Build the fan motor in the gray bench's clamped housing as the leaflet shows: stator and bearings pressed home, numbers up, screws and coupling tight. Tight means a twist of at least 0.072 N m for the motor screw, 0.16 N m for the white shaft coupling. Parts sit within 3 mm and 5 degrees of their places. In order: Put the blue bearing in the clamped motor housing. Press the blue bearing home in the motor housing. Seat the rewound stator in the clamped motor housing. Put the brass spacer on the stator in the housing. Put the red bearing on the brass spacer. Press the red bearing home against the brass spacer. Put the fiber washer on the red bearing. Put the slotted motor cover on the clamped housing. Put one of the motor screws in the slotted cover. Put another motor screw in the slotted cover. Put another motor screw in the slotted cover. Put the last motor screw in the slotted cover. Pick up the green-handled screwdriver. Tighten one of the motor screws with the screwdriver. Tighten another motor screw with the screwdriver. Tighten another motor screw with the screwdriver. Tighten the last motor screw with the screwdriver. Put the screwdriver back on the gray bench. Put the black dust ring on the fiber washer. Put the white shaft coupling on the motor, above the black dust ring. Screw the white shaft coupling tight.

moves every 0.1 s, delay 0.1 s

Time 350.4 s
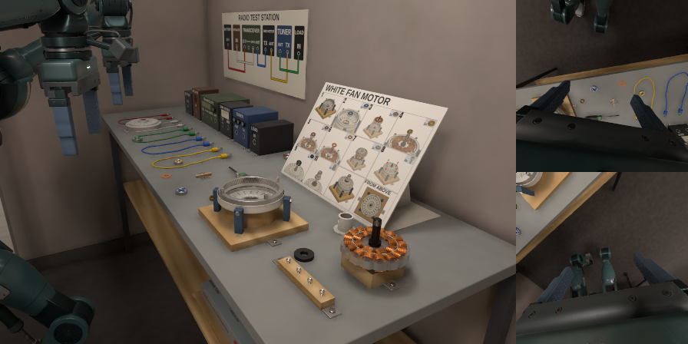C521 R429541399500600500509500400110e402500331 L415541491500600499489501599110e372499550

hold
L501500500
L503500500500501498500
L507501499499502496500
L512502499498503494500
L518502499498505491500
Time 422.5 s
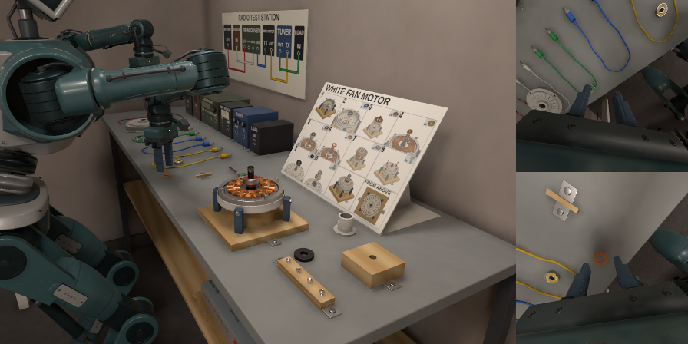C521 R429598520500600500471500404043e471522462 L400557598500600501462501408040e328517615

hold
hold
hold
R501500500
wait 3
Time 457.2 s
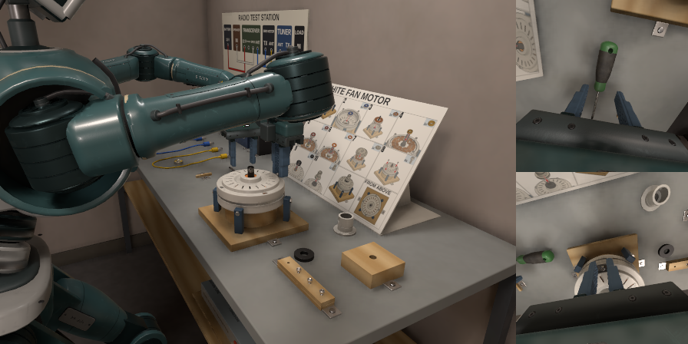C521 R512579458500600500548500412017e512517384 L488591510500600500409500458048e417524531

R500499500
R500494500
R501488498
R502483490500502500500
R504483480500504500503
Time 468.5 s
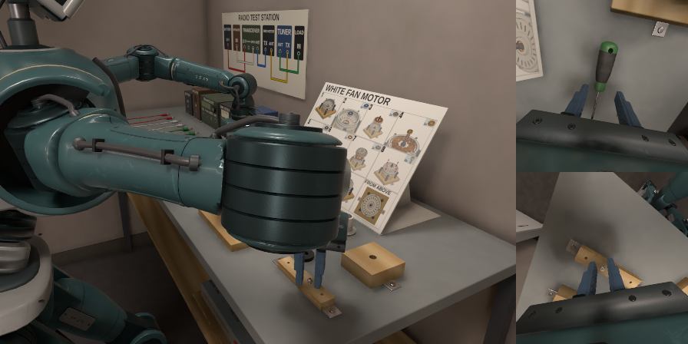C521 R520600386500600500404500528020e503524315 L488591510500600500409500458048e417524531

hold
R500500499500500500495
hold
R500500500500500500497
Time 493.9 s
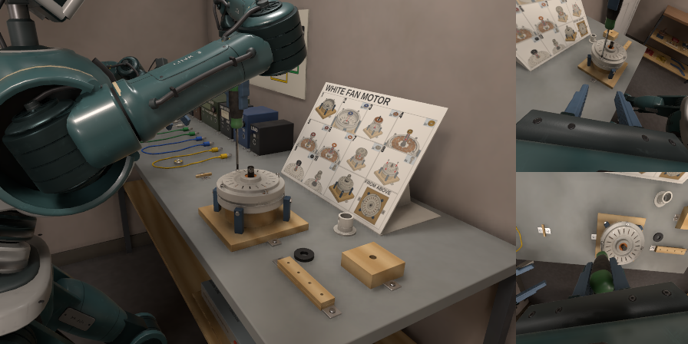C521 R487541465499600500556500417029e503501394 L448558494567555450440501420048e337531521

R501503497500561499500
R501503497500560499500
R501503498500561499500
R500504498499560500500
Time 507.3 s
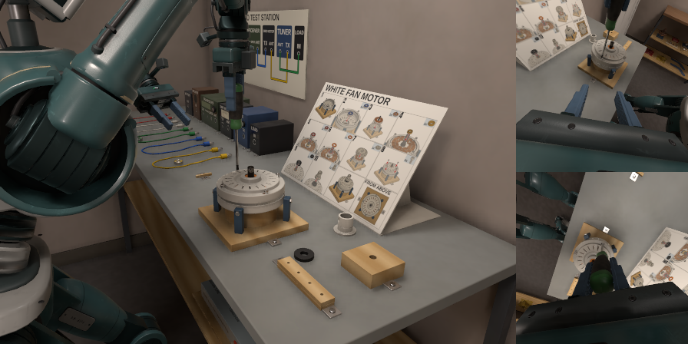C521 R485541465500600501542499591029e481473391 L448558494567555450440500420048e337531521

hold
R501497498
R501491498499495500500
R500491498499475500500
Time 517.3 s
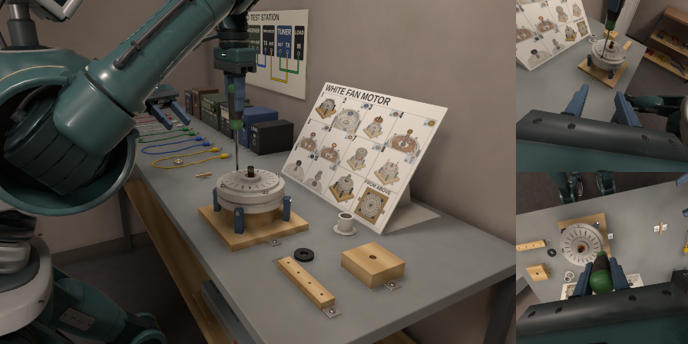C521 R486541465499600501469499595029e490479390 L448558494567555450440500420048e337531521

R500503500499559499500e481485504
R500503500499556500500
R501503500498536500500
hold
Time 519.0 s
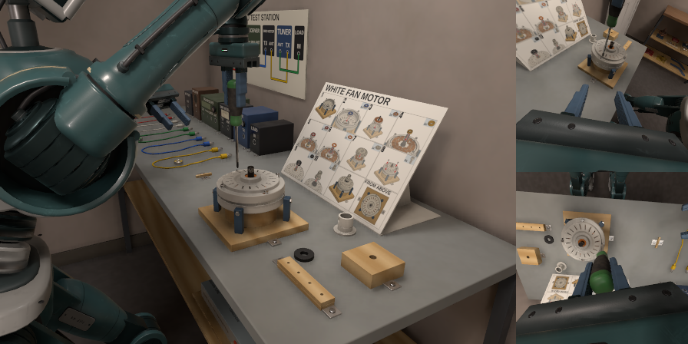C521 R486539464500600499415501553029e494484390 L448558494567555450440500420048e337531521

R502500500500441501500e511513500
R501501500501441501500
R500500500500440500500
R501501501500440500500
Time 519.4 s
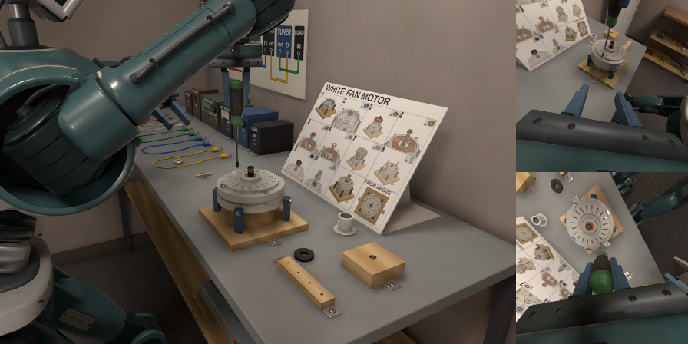C521 R487539464500600500405500469029e499490390 L448558494567555450440500420048e337531521

R501500502500440500500e506512503
R501500501500440501500
R500500501500440500500
R501501501500441500500
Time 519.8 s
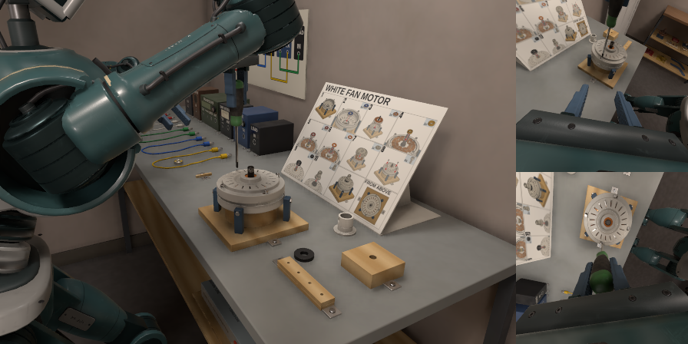C521 R487539464500600500464500407029e501496392 L448558494567555450440500420048e337531521

R500501502500440500500
R499500502500440500500e502509504
R499500501500441500500
R499500501500441500500
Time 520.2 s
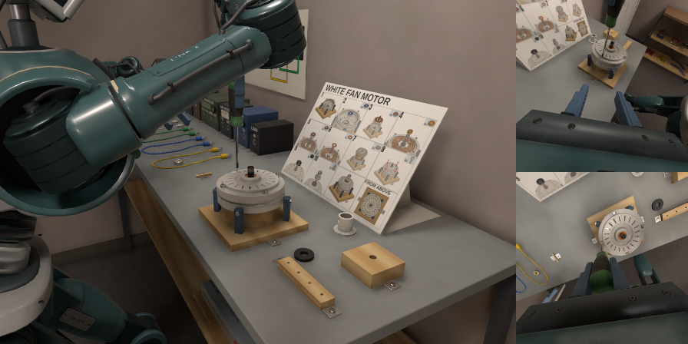C521 R487540465500600500549500413029e503500393 L448558494567555450440500420048e337531521

R499501501500441500500
R498501501500444500500
R499503501500465499500
R500506500499491499500
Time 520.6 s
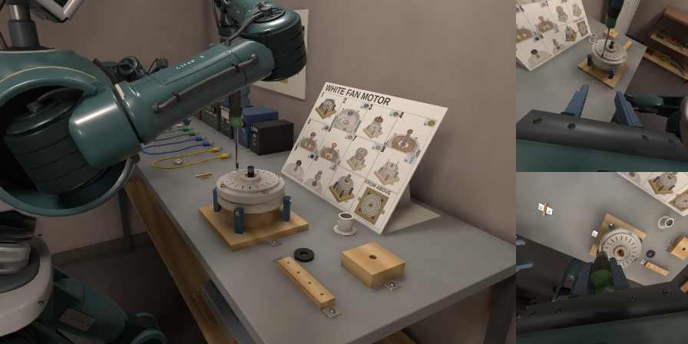C521 R487541465500600500595500468029e504505395 L448558494567555450440500420048e337531521

R500505500500522500500e500496498
R501502499500547500500e499491496
R501501499500557500500
R501501499500559500500
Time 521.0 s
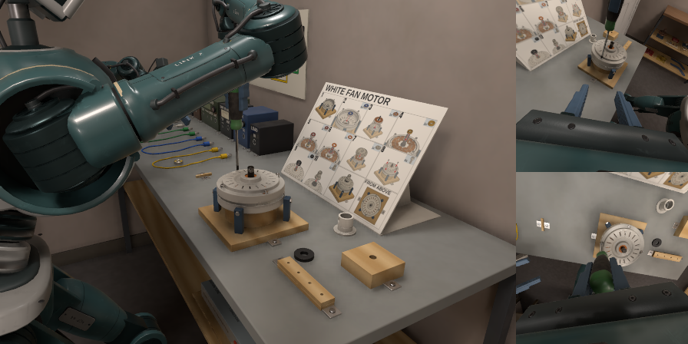C521 R487542465500600500564500423029e504502394 L448558494567555450440500420048e337531521

R501501498500559500500
R501501498500560500500e496488496
R500501498500559500500
R500501498500559500500
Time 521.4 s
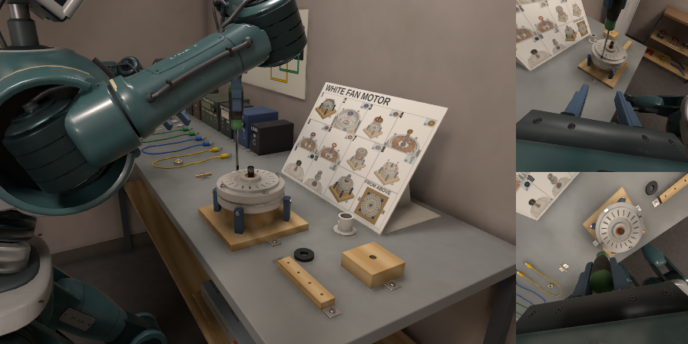C521 R487542465500600500483500401029e502497392 L448558494567555450440500420048e337531521

R500501498500560500500
R500501498500560500500e494487497
R499501499499560500500
R499502499499559500500
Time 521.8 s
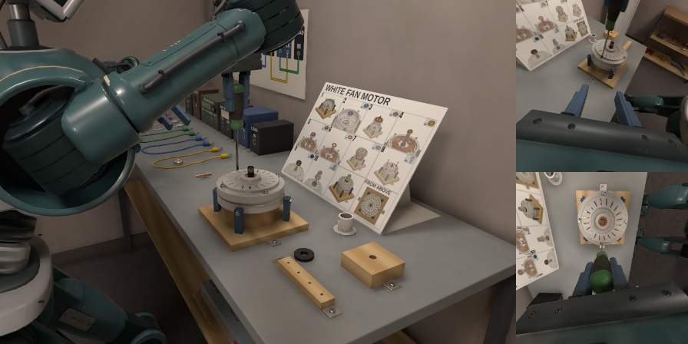C521 R487542464500600500413500450029e500492390 L448558494567555450440500420048e337531521

R499502499499560500500e491485498
R499502499499561500500
R498502499499562500500
R498502500499562500500
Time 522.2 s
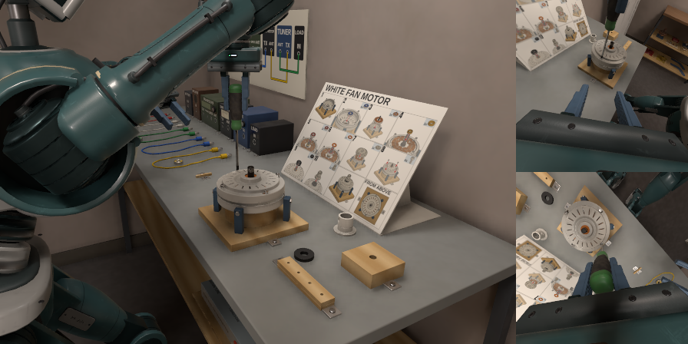C521 R486541464500600500406500534029e496486389 L448558494567555450440500420048e337531521

R499502500499562500500
R499502500499563500500e485484502
R499503501499564500500
R500503501498563500500
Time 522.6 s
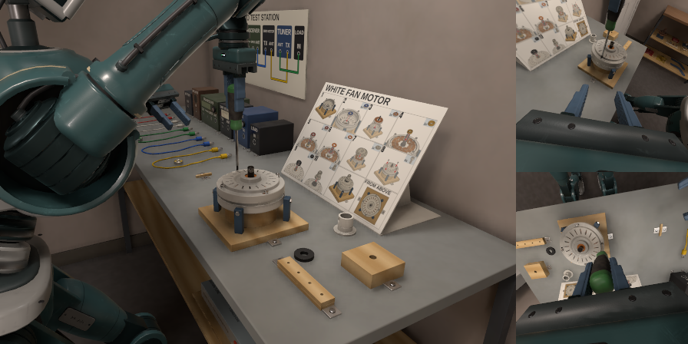C521 R486541464500600501465499594029e491480389 L448558494567555450440500420048e337531521

R500503501498563500500
R501503500499559500500
R501503499499540500500
R501503499498519500500
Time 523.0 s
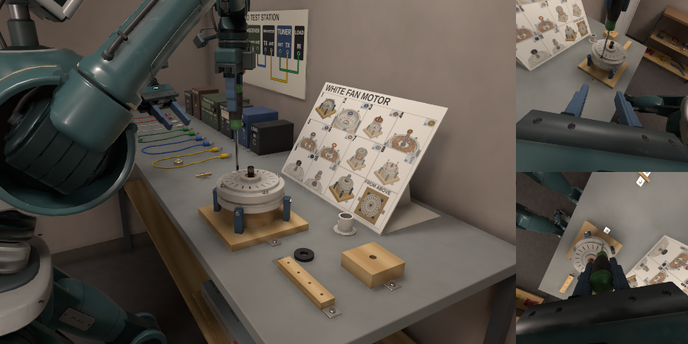C521 R486541465500600501535499594029e486476390 L448558494567555450440500420048e337531521

hold
R500503499
R500502499499504500500
R500497499499498500500
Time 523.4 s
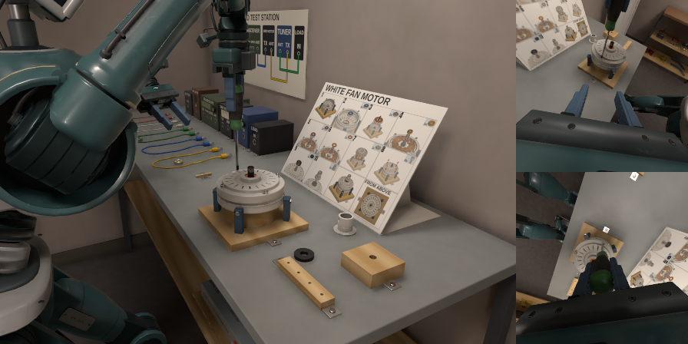C521 R486541465500600501538499593029e485476390 L448558494567555450440500420048e337531521

R501490498498488500500
R502484495499468500500e504501496
R503484493500451500500
R505484491500443500500
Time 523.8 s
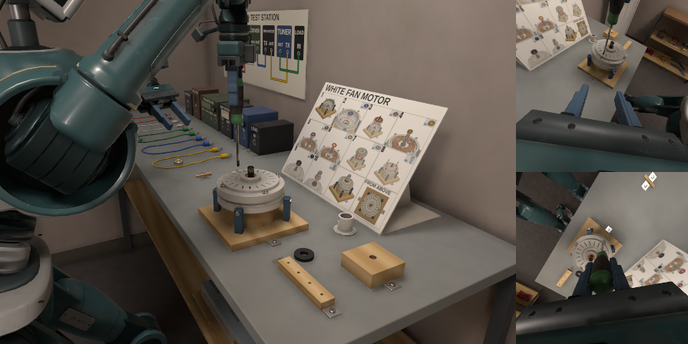C521 R486536463500600499496501600029e488477389 L448558494567555450440500420048e337531521

R506484490500442500500
R506484490500441501500
R507486489500440501500
R509490487500441500500e513509488
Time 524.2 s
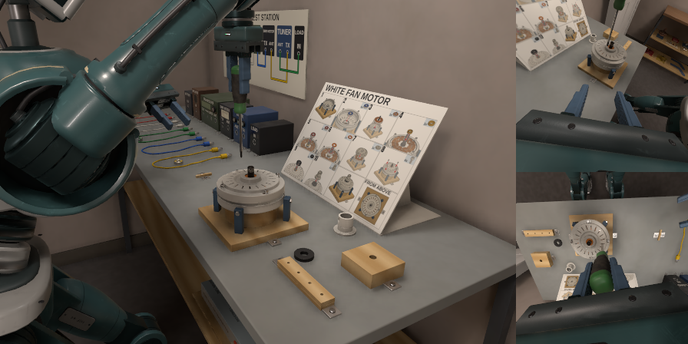C521 R489530459500600499422500562029e495481384 L448558494567555450440500420048e337531521

R510493485500441500500e513509486
R509496484500441500500e515512487
R510498484500441501500e516514487
R510499485500441501500e514515488
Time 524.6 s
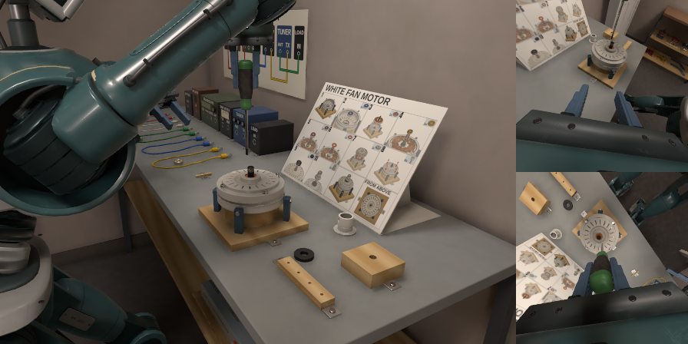C521 R494528452500600500402500480029e501486378 L448558494567555450440500420048e337531521

R510500485500441500500e513515489
R510500485499440500500e512515489
R510499485499441500500e510512489
R509501486500442500500e506505486
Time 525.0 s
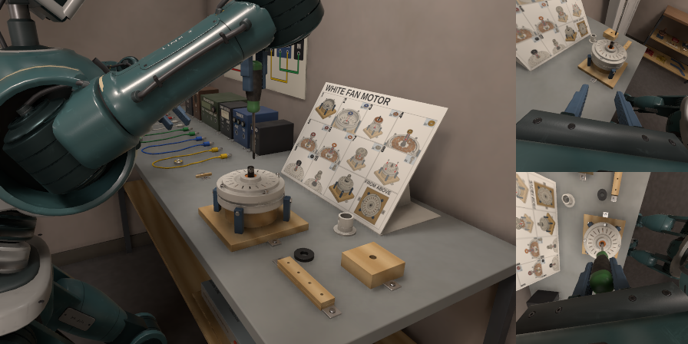C521 R498528445500600499453499412029e506492374 L448558494567555450440500420048e337531521

R508502486500442500500e504503485
R508505487500441500500e504503486
R507509488499440500500e506509488
R506513490499441500500e509516491
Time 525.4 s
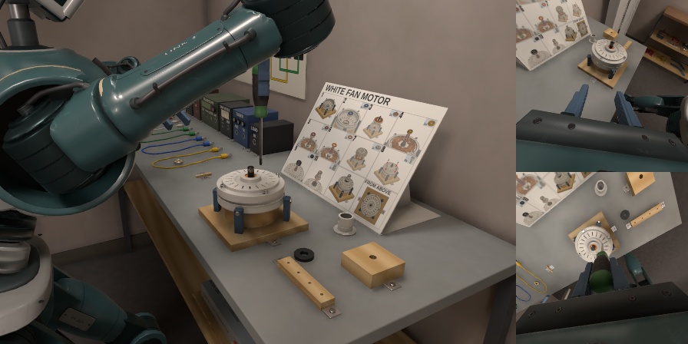C521 R501530440500600500537500407029e508494368 L448558494567555450440500420048e337531521

R504515491499441500500e506511491
R503514493500446500500e504507491
R502512494500453500500e505510493
R501508496499471500500e504508497
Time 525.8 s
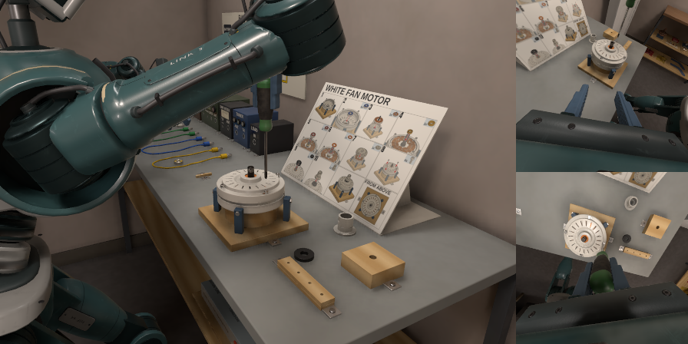C521 R503536436500600500592500461029e511499364 L448558494567555450440500420048e337531521

hold
R500499500500498500500
hold
hold
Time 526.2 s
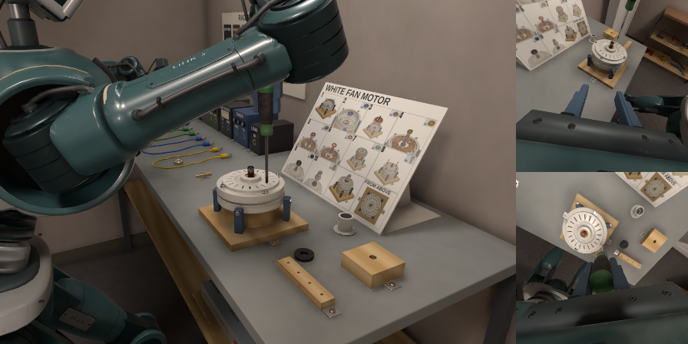C521 R503537436500600500595500470029e511500364 L448558494567555450440500420048e337531521

R499503499
R498506497
R499508497
R500507499
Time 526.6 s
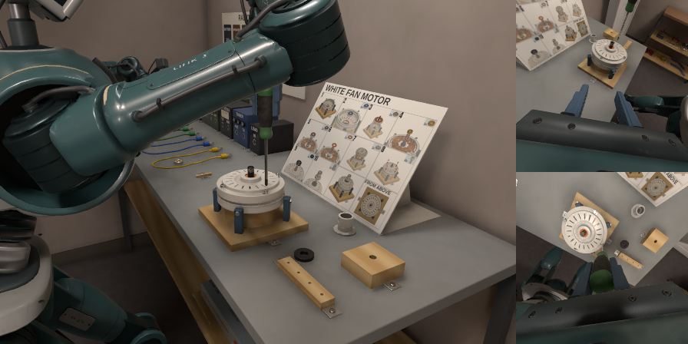C521 R503539435500600500595500470029e512501363 L448558494567555450440500420048e337531521

R500506500501500501500
R500505500501505501500
R501504499500525500500
R500503500500546500500e496491497
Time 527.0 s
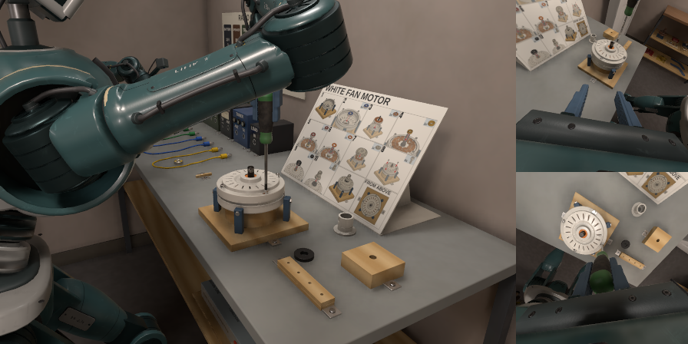C521 R503541435500600500590500456029e512502362 L448558494567555450440500420048e337531521

R501502499500557501500
R501502499500560501500
R500502499500560501500e495488497
R500502499500560501500
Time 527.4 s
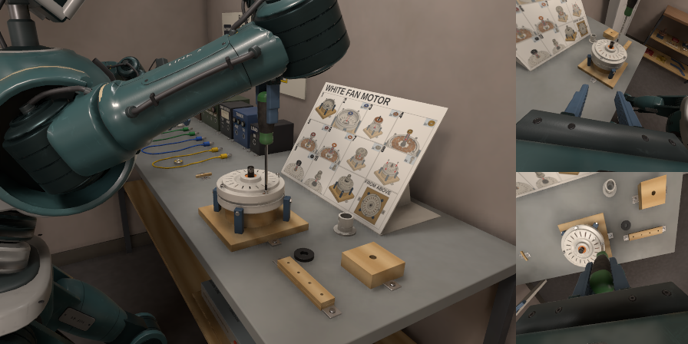C521 R503541435500600500525500403029e510497361 L448558494567555450440500420048e337531521

R500502499500559501500
R500502499500559501500e493487497
R499502499500560501500
R499502499500560501500
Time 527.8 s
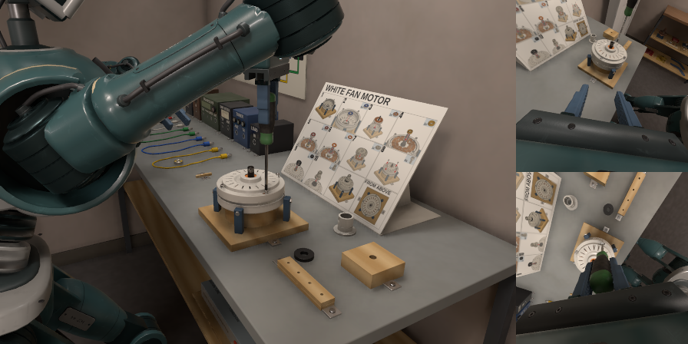C521 R503541434500600500442500419029e507491359 L448558494567555450440500420048e337531521

R499502499500560501500e491486498
R498502499500559500500
R498502500500559500500
R499502500500559501500e489485501
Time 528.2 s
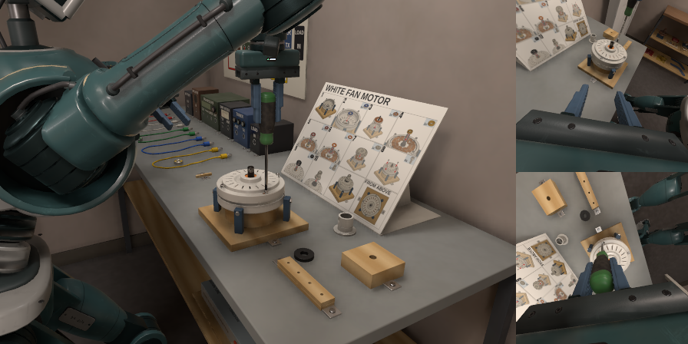C521 R503541434500600500400500493029e503485359 L448558494567555450440500420048e337531521

R499502500500560501500
R498503500500560500500
R498503500499559500500
R499503501499560500500e484483505
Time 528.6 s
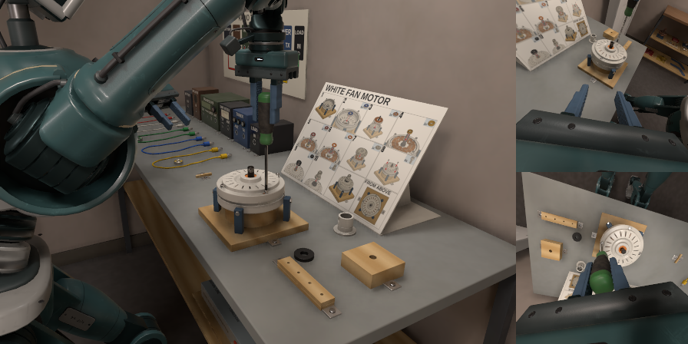C521 R502541434500600501431499573029e498479359 L448558494567555450440500420048e337531521

R499503501499560500500
R499503500499560500500
R500503500499560500500e489490505
R500503500499556500500e494494504
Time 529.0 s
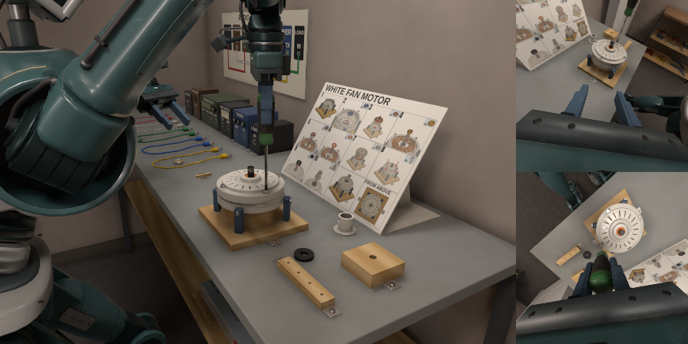C521 R502541434500600501512499599029e491473361 L448558494567555450440500420048e337531521

R500503500499535500500
R500503499499513500500
hold
hold
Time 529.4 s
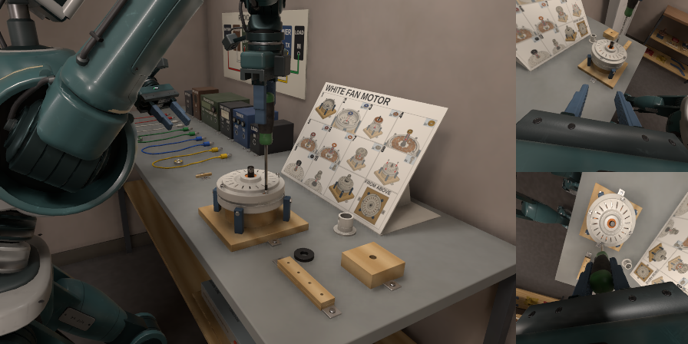C521 R502541435500600501543499590029e490472361 L448558494567555450440500420048e337531521

R500497499
R500492499499496500500
R500491499499475500500
R500496500500453500500
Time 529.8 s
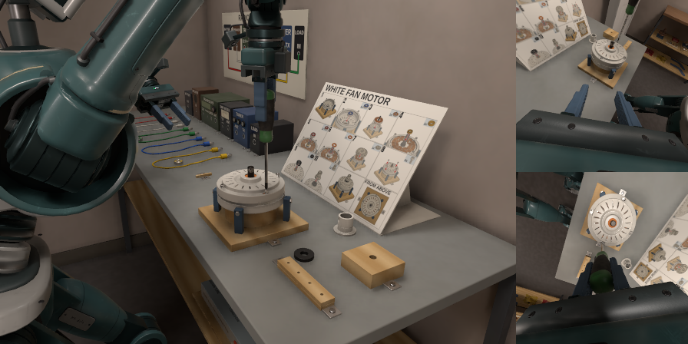C521 R502538434500600500529500596029e491472361 L448558494567555450440500420048e337531521

R501500499500443501500
R501501499500441500500
R501500499500440500500e514516497
R501500500500441500500
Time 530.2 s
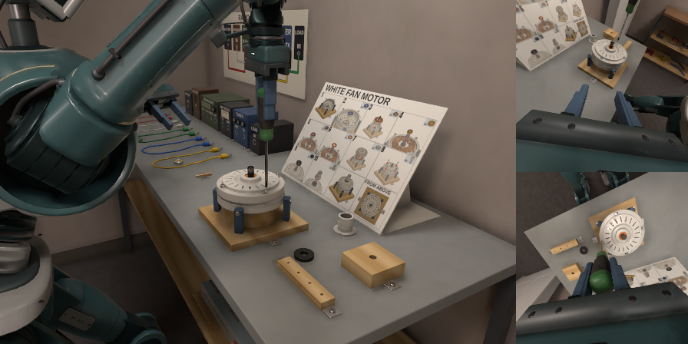C521 R502539434500600500446500584029e499480359 L448558494567555450440500420048e337531521

R501500500501441500500
R501501500501441500500e511514499
R501501500500440500500
R500500501500441500500
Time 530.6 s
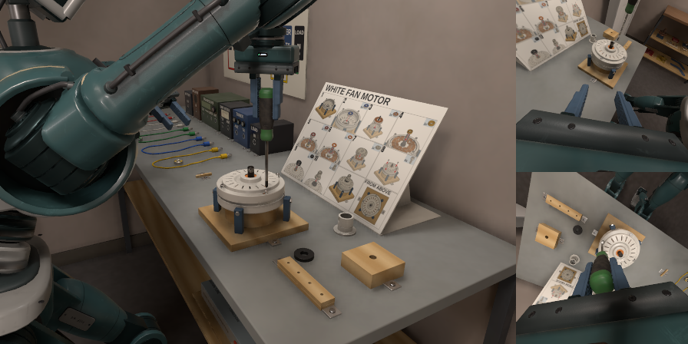C521 R503539434500600500401500513029e504486359 L448558494567555450440500420048e337531521

R501500501500440500500
R501500500500441500500e508513502
R501501501500440500500
R501501501500440500500
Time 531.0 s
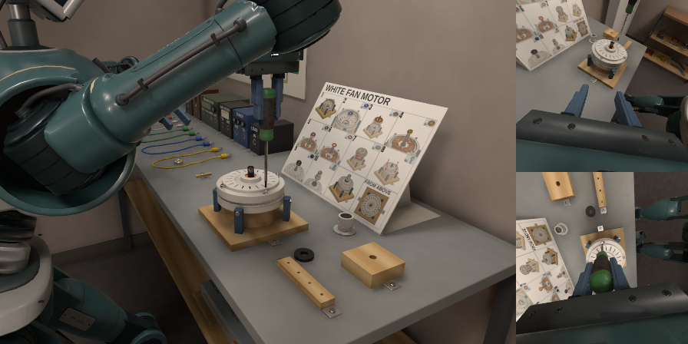C521 R503539434500600500427500432029e508493360 L448558494567555450440500420048e337531521

R501500502500440500500e506511503
R500500501500440500500
R499500501500440500500
R499501501500441500500e505511504
